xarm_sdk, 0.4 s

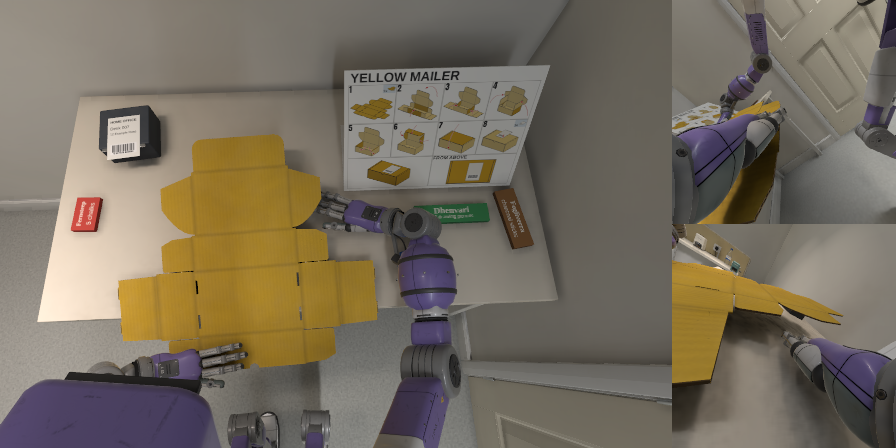R 595 -204 768, 9 28 -95, 47 84 29, 28, tips 56 104 74, 26 144 97, 4 150 106, -18 145 97. L 281 134 726, 15 -33 -93, -9 94 -34, 30, tips 55 -104 74, 27 -143 97, 4 -153 102, -18 -146 96. Base. Camera 284 -153 1721, 32 -2 -95, -4 -100 1
right.set_servo_cartesian([595.0, -204.5, 767.6, 163.0, -3.2, 151.8])
right.set_gripper_position(246)
right.move_thumb(55.7, 103.9, 74.3)
right.move_index(26.4, 143.5, 96.7)
right.move_middle(4.5, 149.9, 106.5)
right.move_ring(-17.7, 144.5, 97.0)
left.set_servo_cartesian([280.8, 133.9, 726.1, -159.9, 6.2, -172.5])
left.set_gripper_position(262)
left.move_thumb(55.4, -103.8, 74.4)
left.move_index(27.2, -143.5, 96.8)
left.move_middle(4.3, -153.3, 102.1)
left.move_ring(-17.6, -146.1, 96.2)
base.move(0.0, 0.0, 0.0)

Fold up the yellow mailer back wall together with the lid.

right.set_servo_cartesian([604.2, -175.6, 766.6, 162.8, -3.1, 151.8])
right.move_thumb(55.5, 104.0, 74.3)
right.move_middle(4.5, 153.2, 102.2)
right.move_ring(-17.6, 144.0, 97.7)
left.set_servo_cartesian([296.1, 134.0, 759.4, -160.1, 5.9, -172.0])
left.set_gripper_position(258)
left.move_thumb(55.4, -103.7, 74.4)
left.move_index(27.2, -143.4, 97.0)
left.move_middle(4.4, -152.9, 102.6)
left.move_ring(-17.7, -144.2, 98.4)
base.move(0.0, 0.1, 0.0)
